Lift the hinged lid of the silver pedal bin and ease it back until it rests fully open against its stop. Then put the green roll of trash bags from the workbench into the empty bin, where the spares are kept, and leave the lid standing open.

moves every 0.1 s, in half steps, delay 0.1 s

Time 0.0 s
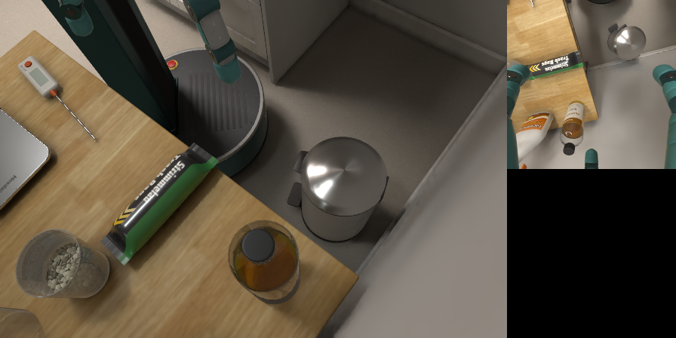C566 R476556314500600500600500508148t500416653i573542653m427542653e466507374

hold
R501508501t500506500i495497500m505497500
R504518501500500497500t500512500i490494500m510494500
R510542507500502492500t500511500i490494500m510494500
R516568509499504486500t500509500i491495500m509495500
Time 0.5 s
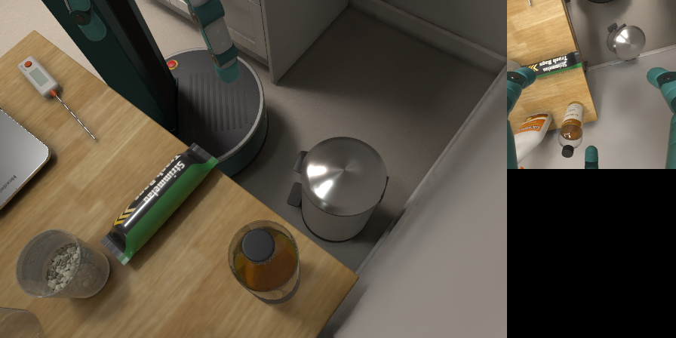C566 R477559314501600500600499508133t500425653i565537653m435537653e466508374

R521592516498504482500t500506500i491495500m509495500
R524602522496506480500t500505500i491495500m509495500
R524606530495510479500t500505500i491495500m509495500
R524604536492512476500t500507500i491495500m509495500
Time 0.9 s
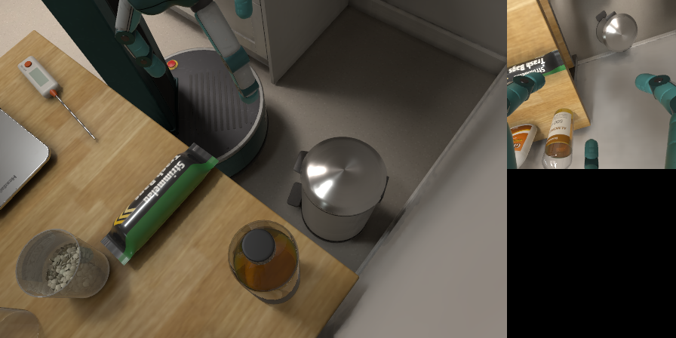C566 R482578317514599498599486504111t500433653i554531653m446531653e463521378

R522602544492514473500t500508500i490494500m510494500
R519598550490516472500t500508500i490494500m510494500
R517596556490518472500t500508500i490494500m510494500
R517596559490518472500t500508500i490494500m510494500
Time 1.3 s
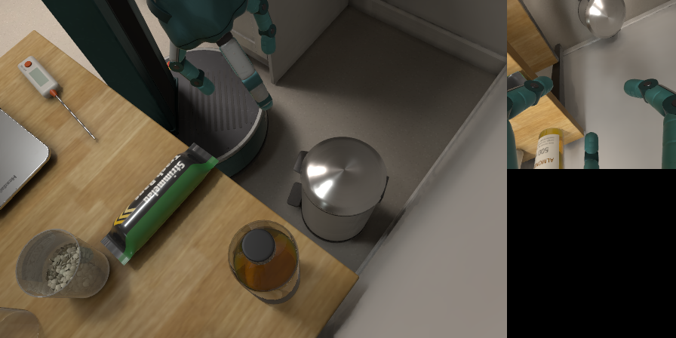C566 R487599326531594489595468495087t500443653i542525653m457525653e458542389

R516596563487516472500t500508500i490494500m510494500
R516594566486516471500t500510500i495497500m505497500
R513592572486518471500t500512500i496498500m504498500
R512588573487520469500t500505499i498499499m502499499
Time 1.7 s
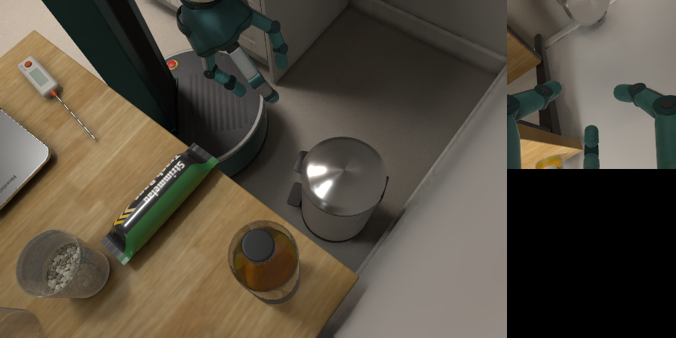C566 R491618339547585476585449488065t500455653i533519653m467519653e450559407

R510586575487518469500t500508498i487492496m513492496
R509584576486518468500t500503500i499500500m501500500
R508582580486520468500t500506499i494497498m506497498
R507580585486520468500t500501501i506503502m494503502
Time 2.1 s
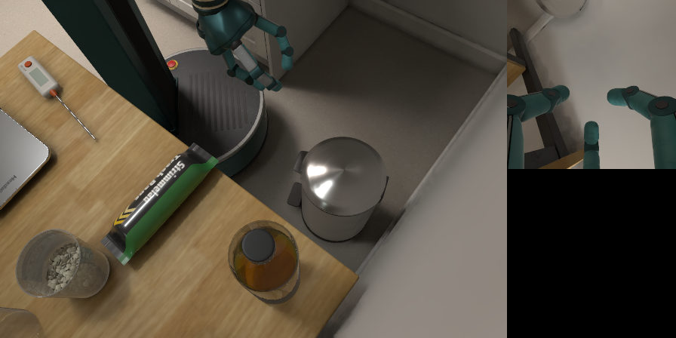C566 R494636354560570461570431483050t500463652i527515651m473515651e441570428

R505574583489518471500
R502568581490516472500i505503501m495503501
R501554564491514478500
R501538544495510485500
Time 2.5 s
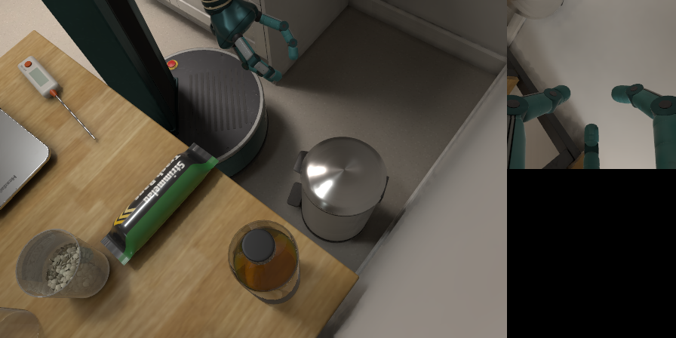C566 R495650371566553447551416481055t500463653i531518653m469518653e433573444

R502518521497504492500
R500508508
hold
hold
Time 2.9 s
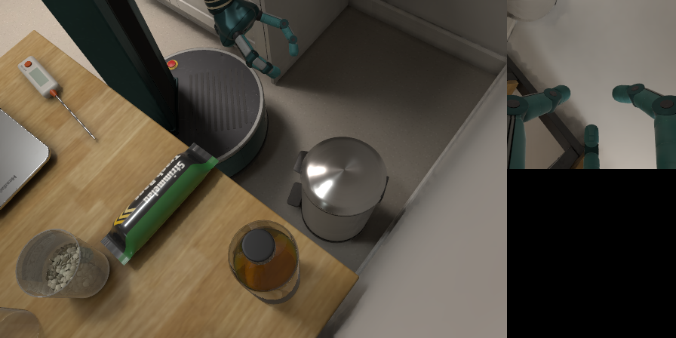C566 R495654375567548444546413481056t500463653i531518652m469518652e431573447

hold
R500502500
R500506500e500506500
R500514500e500514500
R500520500e500522500
R500526500e500528500
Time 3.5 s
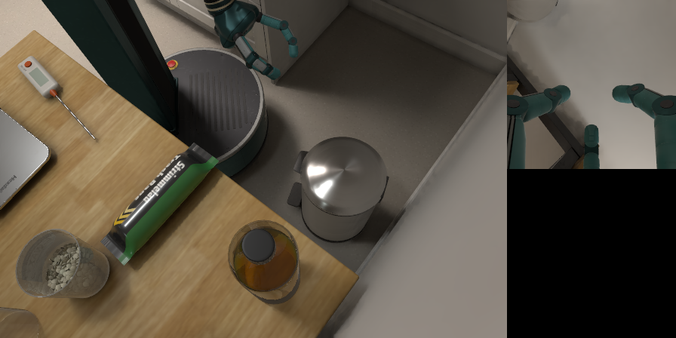C566 R495655375567548444546413481056t500463653i531518652m469518652e431575447

R500534500e500536500
R500540500e500542500
R500546500e501544499
R500550500e504544496
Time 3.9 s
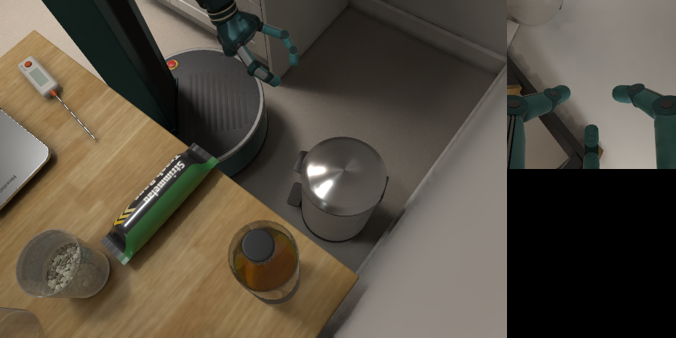C566 R495662375567548444546413481056t500463653i531518652m469518652e431582447

R500552500e505542494
R500548500e504542496
R500542500e501542499
R500542500e500542500
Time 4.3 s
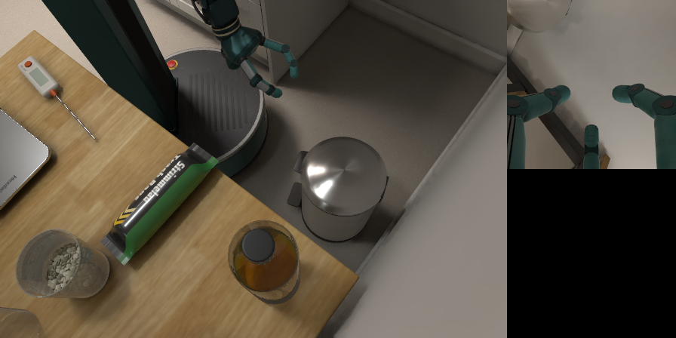C566 R495673375567548444546413481056t500463653i531518652m469518652e432590446

R500542500e500542500
R500540500e499542501
R500540500e500542500
R500540500e500542500
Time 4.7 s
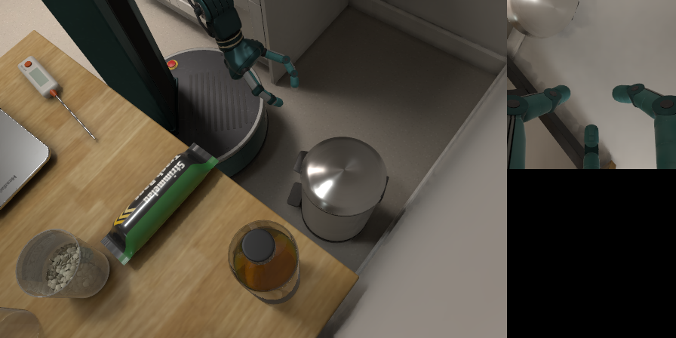C566 R495681375567548444546413481056t500463653i531518652m469518652e432599446

R500542500e501542499
R500542500e500542500
R500542500e500542500
R500540500e499542501
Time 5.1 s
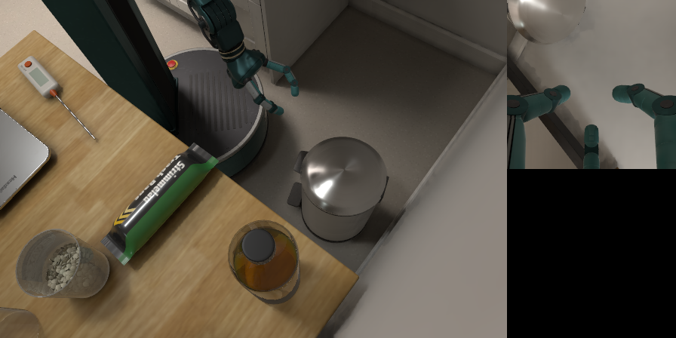C566 R495690375567548444546413481056t500463653i531518652m469518652e432608446

R501540501e499542501
R501540501e499542501
R500544500e501542499
R500544500e501542499
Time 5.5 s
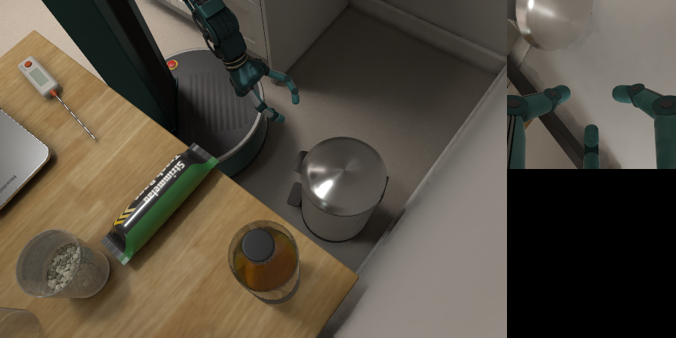C566 R495698375567548444546413481056t500463653i531518652m469518652e432617446

R500542500e500542500
R500542500e500542500
R500542500e500542500
R500540500e500542500
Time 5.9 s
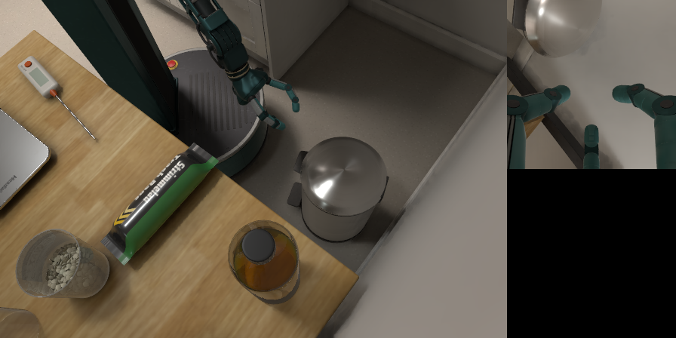C566 R495708375567548444546413481056t500463653i531518652m469518652e432625446

R500540500e499542501
R500544500e500542500
R500542500e500544500
R500542500e500544500
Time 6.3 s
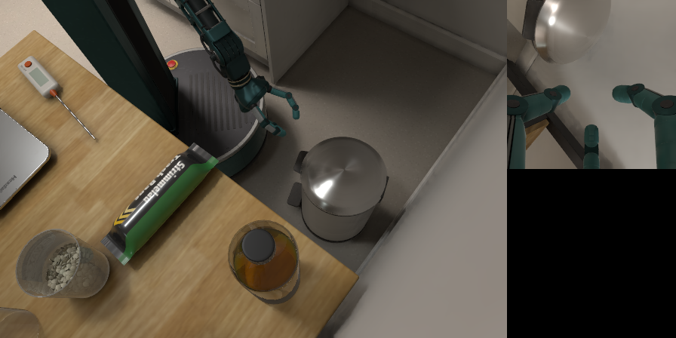C566 R495716375567548444546413481056t500463653i531518652m469518652e432634446

R500542500e499544501
R500546500e501544499
R500542500e500544500
R500544500e500544500
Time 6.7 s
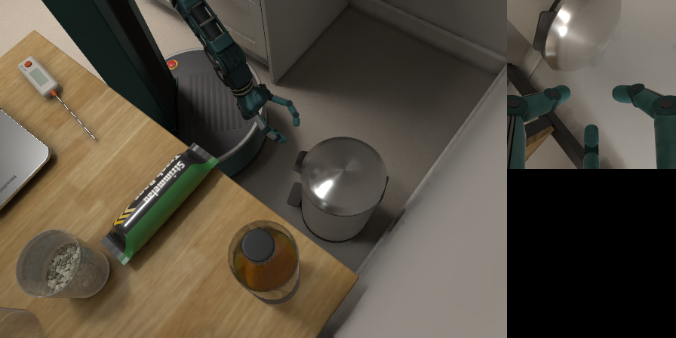C566 R495725375567548444546413481056t500463653i531518652m469518652e432643446

R500542500e499544501
R500542500e500544500
R500542500e500542500
R500544500e501542499
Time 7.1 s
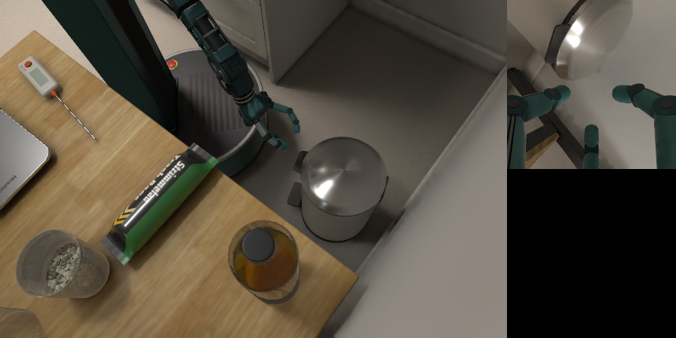C566 R495734375567548444546413481056t500463653i531518652m469518652e432652446

R500544500e500542500
R500544500e500544500
R500542500e499544501
R500538500e497544503
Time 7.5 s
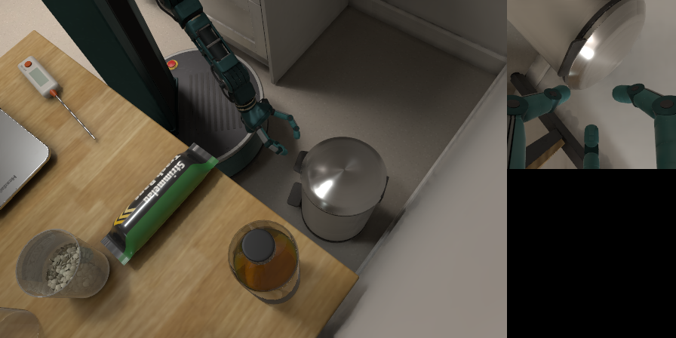C566 R495743375567548444546413481056t500463653i531518652m469518652e432661446

R499532501e495544506
R500526500e495538506
R500520500e497526503
R500512500e500512500
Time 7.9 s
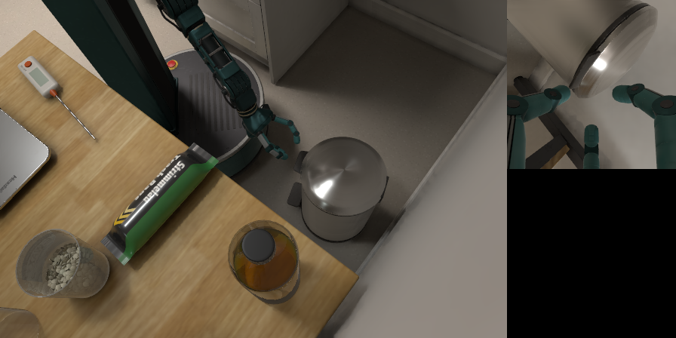C566 R495750375567548444546413481056t500463653i531518652m469518652e431670447

hold
hold
R500502500
hold
hold
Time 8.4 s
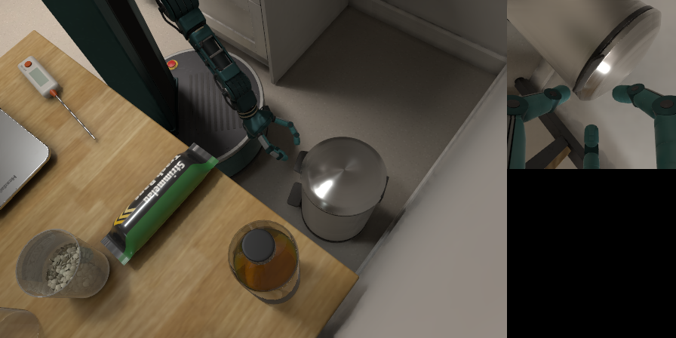C566 R495752375567548444546413481056t500463653i531518652m469518652e431671447

R501510499
R506520497
R517532494
R526536489
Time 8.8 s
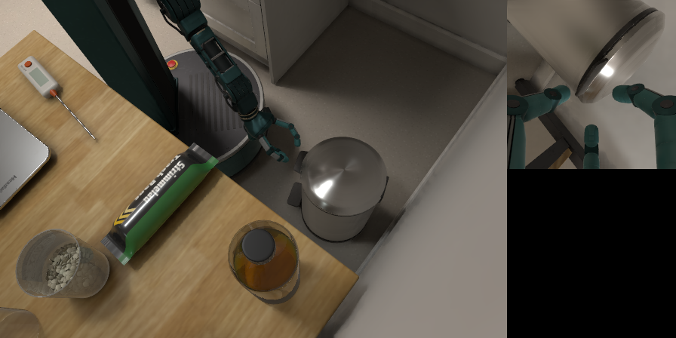C566 R496755374567548444546413481056t500463653i531518652m469518652e433671446

R532528489
R532518489
R528508490
R525502490
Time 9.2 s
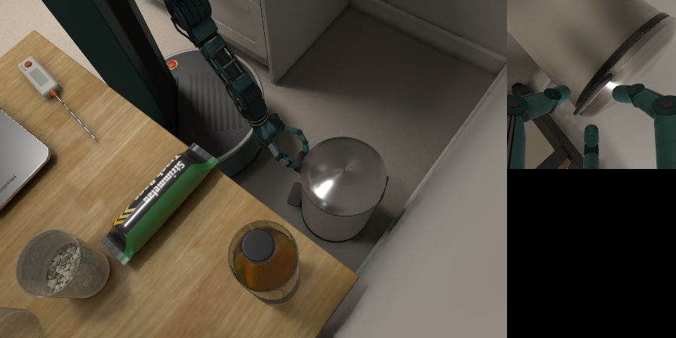C566 R502760372567548444546413481056t500463653i531518652m469518652e440670437

R521496492
R517492494
R512484492
R507478495
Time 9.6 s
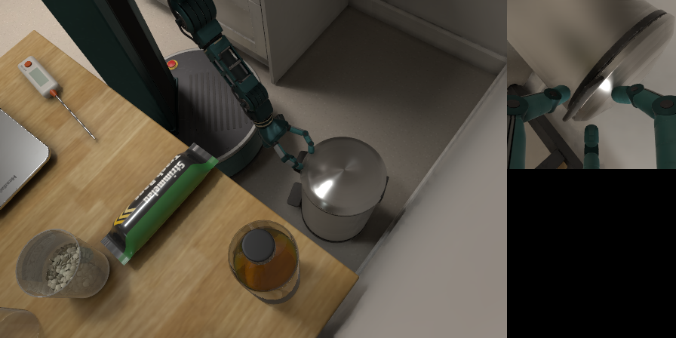C566 R506759371568548444546413481056t500463653i530518652m469518652e444669434

R501468499
R501456501500500497500
R504440498498500496500
R508426497498500493500t500502499
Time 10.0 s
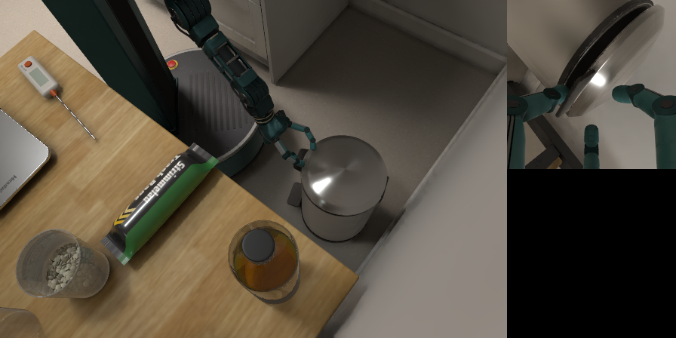C566 R507751370568548444546413481057t500462653i531518652m469518652e440670438

R518410492497500492500
R526402489495500490500t500503499
R538398486494500489500
R543400483494500489500
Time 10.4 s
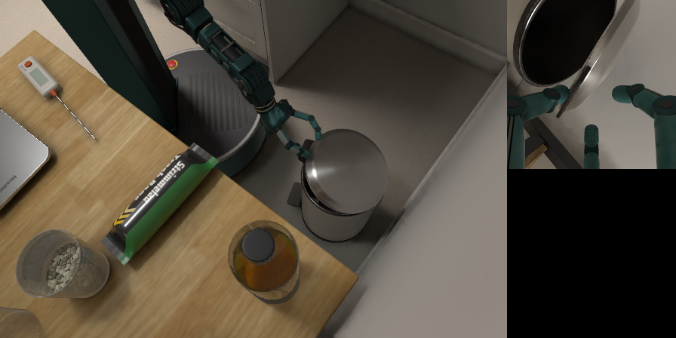C566 R511732369570543443541410483057t500462652i531518652m469518652e435671444

R551404479495500490500t500503499
R558408475497498489500
R565416473497498489500
R571422470495500490500t500503500
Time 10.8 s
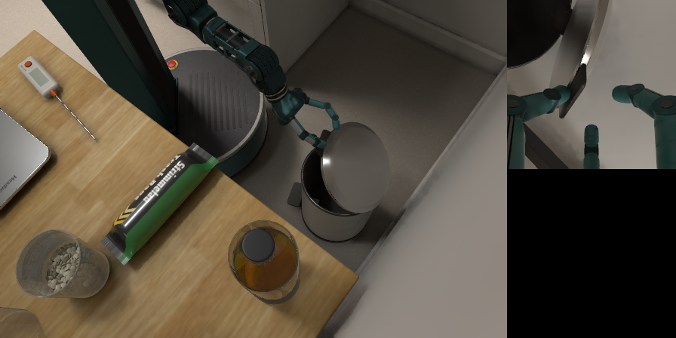C566 R522713364573536442534407486056t500464652i531518652m469518652e438671442

R578430468495500490500
R582436467495500490500
R584448468495500490500
R581458468497500492500
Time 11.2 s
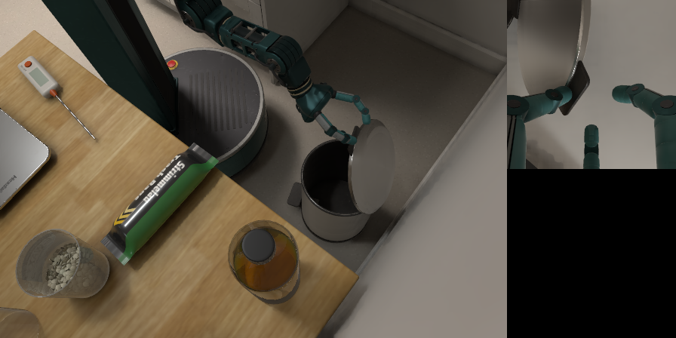C566 R538698357575529441528405489055t500465652i531518652m469518652e448668433

R572470471497500492500t500501500
R564478475498500493500t500500501
R553486481498500496500t500499500
R545490484498500496500t500499500
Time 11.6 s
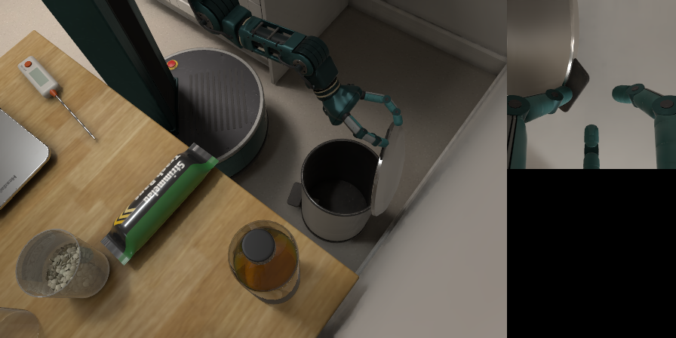C566 R553692351577524440523403491055t500465653i531518652m469518652e460662426

R536494484498500496500
R531496487t500499500
R526498489500500497500
R524498492
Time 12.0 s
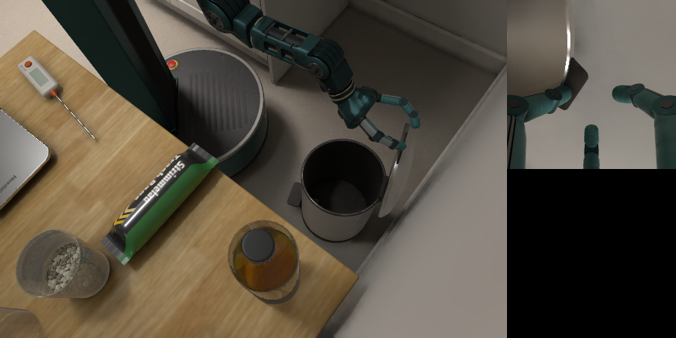C566 R560691348577521440520402492056t500464652i531518652m469518652e466658422

R520500493
R517500494
R517500494499498499500
R514498494
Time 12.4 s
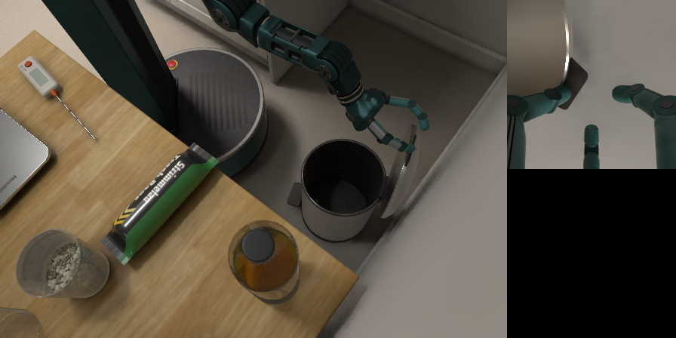C566 R564691347577520440519402492056t500464653i531518652m469518652e470655419

R513500495500500500500
R514500494
R513502495
R510500495
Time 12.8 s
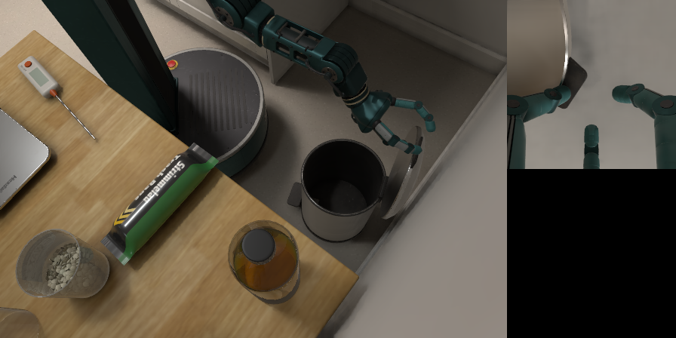C566 R567691345578520440519402492056t500464652i531518652m469518652e473652417

R508498497
hold
hold
hold
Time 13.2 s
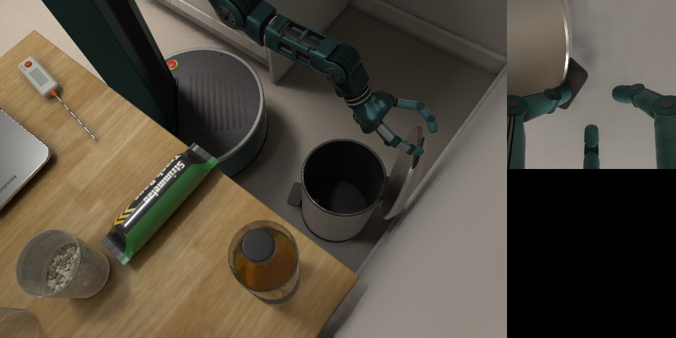C566 R568691345577521440520402492056t500464652i531518652m469518652e474651417

R496488502499496504500
R486474501496492513500
R471450493497488524500
R455432481497484536500t500498500i502501500m499501500
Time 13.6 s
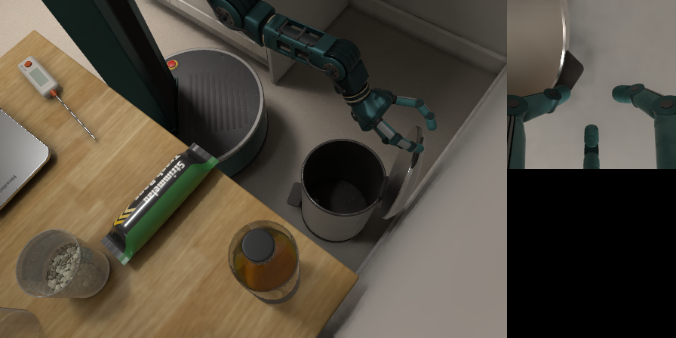C566 R566688345578525443526404494056t500464652i531518652m469518652e473652417

R446418464496480540500
R443416453496480543500t500497500i503502500m497501500
R442416444496480540500t500497500i503502500m497502500
R444416443496482537500
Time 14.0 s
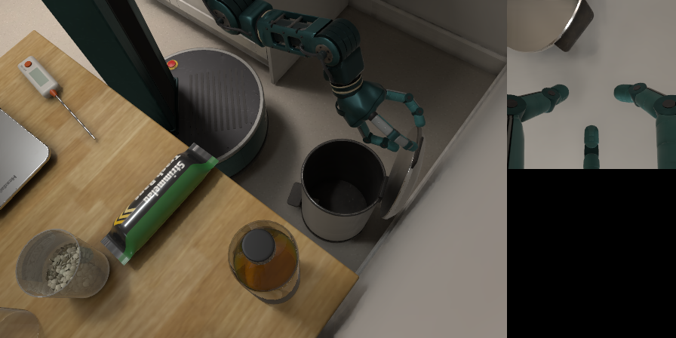C566 R555672338575546453553415501061t500461652i534519652m467519652e473648410

R441418443497482536500t500496500i504502500m496502500
R441420443496482534500t500497500i502501500
R441420443496484531500t500495500i504503500m495503500
R440420445496484531500t500498500i502501500m498501500
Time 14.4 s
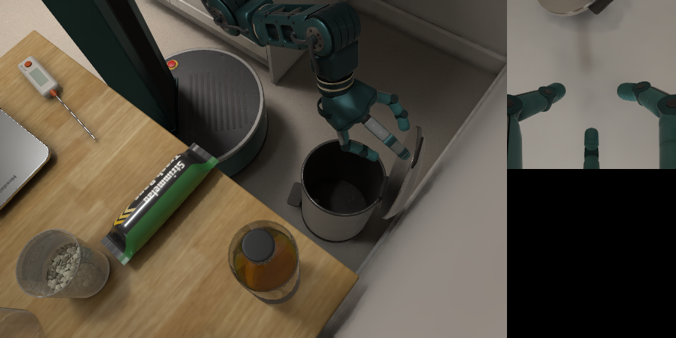C566 R543656327568562461571431512069t500457652i537521652m463521652e476636398

R440420447496486531500t500495500i505503500m495503500
R437420450496486531500t500498500i503502500m498501500
R437420453496488529500t500494500i505503500m495503500
R436418455496488529500t500498500i502501500m498501500
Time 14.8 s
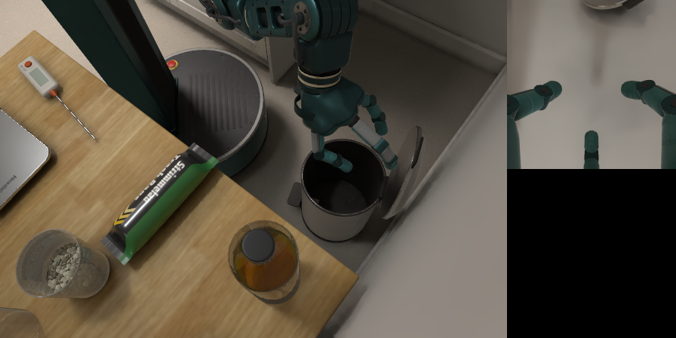C566 R529640316556575466583448522078t500453652i541524652m459524652e477621387

R434420459496488529500t500494500i505503500m495503500
R432420462498490528500t500498500i502501500m498501500
R429422465498492528500t500494500i506503500m494503500
R426424468498492528500t500498500i502501500m498501500
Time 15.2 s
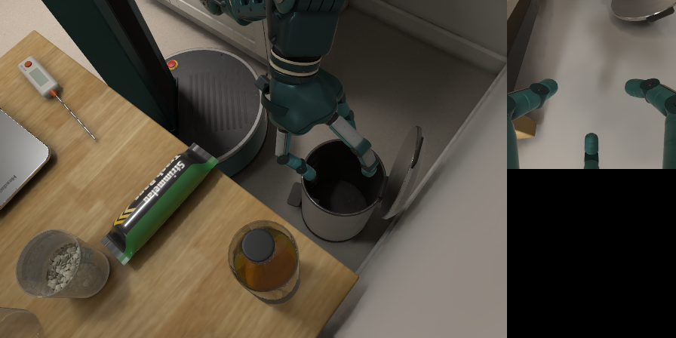C566 R515623308543585469589466529087t500448652i545526652m455526652e476604380

R422428472500492527500t500495500i505503500m495503500
R418432477501494525500
R413438480501496525500t500497500
R407444483504496525500
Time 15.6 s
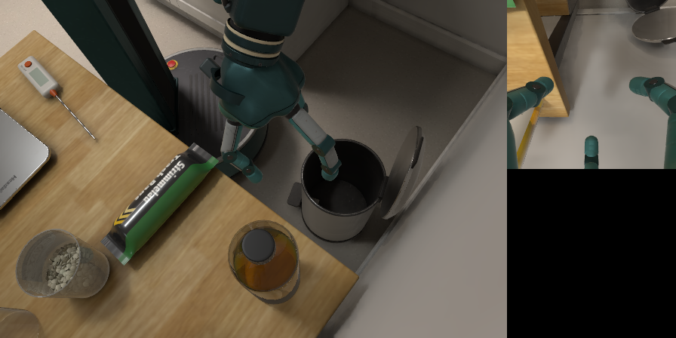C566 R498609303528592471592483534098t500443653i550529652m450529652e472589375

R402454486505498524500
R398462488507500522500
R395474490508502521500
R393482492509502519500
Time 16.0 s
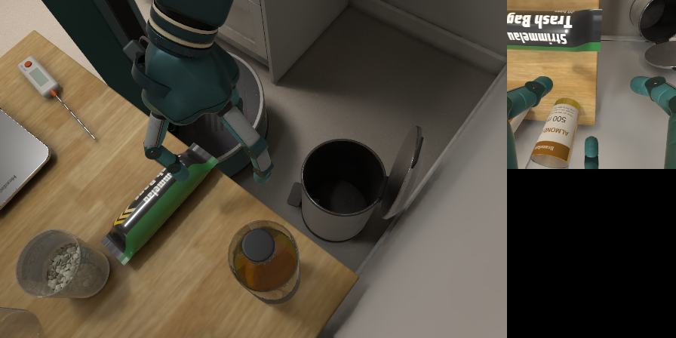C566 R477600300512596475594497535100t500442653i550529652m450529652e465580372

R398492493511504518500
R408498494511504515500
R432500497508502512500
R457502499503502508500
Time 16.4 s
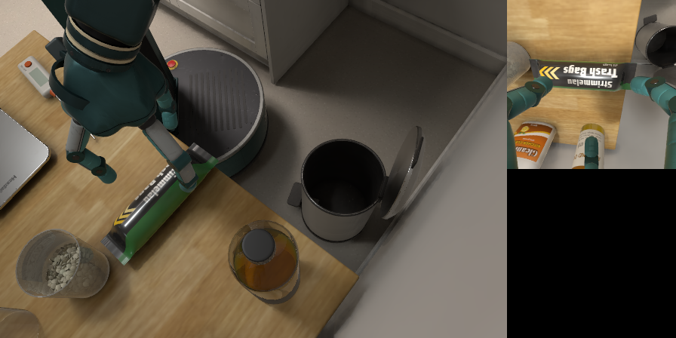C566 R456598299501598483594505533100t500442653i550529652m450529652e456577369

R482502499
hold
hold
R500512500
